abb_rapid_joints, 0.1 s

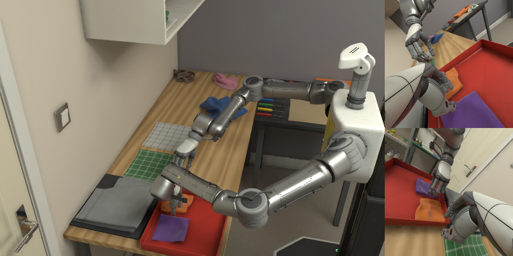R joints 79 30 -83 87 67 -32 22, 712 108 112, 9 15 -99, 48 86 17, 27, tips 15 29 134, 25 72 135, 6 72 135, -11 73 132. L joints 57 54 -52 72 112 -73 -69, 694 298 60, 0 -4 -100, -2 100 -4, 30, tips 15 -28 134, 25 -73 135, 6 -74 135, -11 -74 131. Torso joints 679. Base. Camera 328 1439 1195, 21 -82 -53, -97 -25 0
T_ROB_R: MoveAbsJ [79.2,30.1,-83.1,87.0,67.4,-32.1,22.1], vmax, fine, tool0;
T_ROB_R: g_MoveTo 27.5;
T_ROB_R: Set_thumb [14.9,28.6,134.2];
T_ROB_R: Set_index [24.7,72.2,135.3];
T_ROB_R: Set_middle [6.4,72.2,135.5];
T_ROB_R: Set_ring [-11.5,73.0,131.6];
T_ROB_L: MoveAbsJ [57.5,54.1,-51.5,72.4,112.1,-73.2,-68.8], vmax, fine, tool0;
T_ROB_L: g_MoveTo 29.9;
T_ROB_L: Set_thumb [14.8,-27.5,134.0];
T_ROB_L: Set_index [24.7,-73.5,135.4];
T_ROB_L: Set_middle [6.5,-73.8,135.2];
T_ROB_L: Set_ring [-11.3,-73.7,131.5];
Set_torso [678.7];
Set_base [0.0,0.0,0.0];

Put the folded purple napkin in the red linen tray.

T_ROB_R: g_MoveTo 27.6;
T_ROB_R: Set_thumb [15.3,28.6,134.3];
T_ROB_R: Set_index [24.3,72.9,135.4];
T_ROB_R: Set_middle [6.4,72.3,135.5];
T_ROB_L: MoveAbsJ [57.8,56.0,-51.8,75.6,110.8,-70.8,-62.6], vmax, fine, tool0;
T_ROB_L: Set_thumb [14.8,-27.6,134.0];
T_ROB_L: Set_ring [-11.3,-73.5,131.4];
Set_base [0.2,0.1,0.0];
